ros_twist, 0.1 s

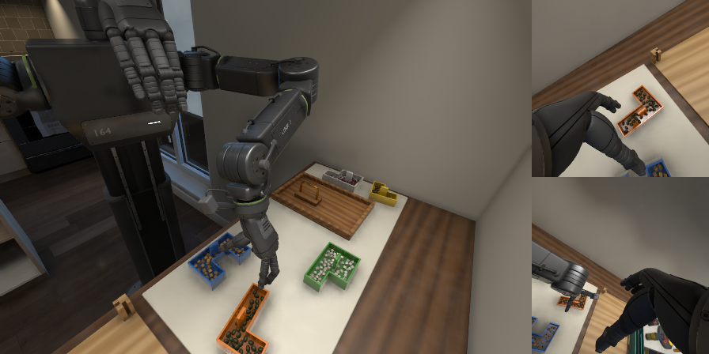R 446 1 452, 0 0 -100, 100 0 0, 81, tips 13 -10 103, 18 89 104, 3 90 105, -11 90 102, -24 88 86. L 528 65 146, -29 -28 -91, -87 -32 38, 81, tips 13 11 103, 20 -89 104, 5 -90 105, -8 -34 55, -18 -33 50. Base. Camera 773 -91 534, -65 53 -54, 62 79 4

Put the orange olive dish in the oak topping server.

right_twist: {linear: {x: 0.000, y: 0.000, z: 0.000}, angular: {x: 0.00, y: 0.00, z: 0.00}}
right_gripper: {position: 0.081}
right_thumb: {thumb_x: 0.000, thumb_y: 0.000, thumb_z: 0.000}
right_index: {index_x: 0.000, index_y: 0.000, index_z: 0.000}
right_middle: {middle_x: 0.000, middle_y: 0.000, middle_z: 0.000}
right_ring: {ring_x: 0.000, ring_y: 0.000, ring_z: 0.000}
right_little: {little_x: 0.000, little_y: 0.000, little_z: 0.000}
left_twist: {linear: {x: 0.066, y: -0.040, z: 0.001}, angular: {x: 0.50, y: -0.51, z: 0.04}}
left_gripper: {position: 0.081}
left_thumb: {thumb_x: 0.000, thumb_y: 0.000, thumb_z: 0.000}
left_index: {index_x: 0.000, index_y: 0.000, index_z: 0.000}
left_middle: {middle_x: 0.000, middle_y: 0.000, middle_z: 0.000}
left_ring: {ring_x: 0.000, ring_y: 0.000, ring_z: 0.000}
left_little: {little_x: 0.000, little_y: 0.000, little_z: 0.000}
cmd_vel: {linear: {x: 0.000, y: 0.000}, angular: {z: 0.00}}
